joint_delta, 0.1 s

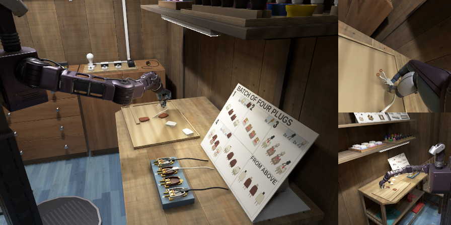R joints 68 42 -73 73 54 -53 15, 643 -240 43, 6 -19 -98, 95 30 0, 1, tips 13 29 105, 14 48 106, 6 37 57, -8 34 51, -18 34 46. Torso joints 620. Base. Camera -244 -1143 587, 65 63 -42, 69 -72 -2

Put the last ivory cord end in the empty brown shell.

R505503502505506494495499t501506499i501494498m500500500r500500500l500500500 B500500500
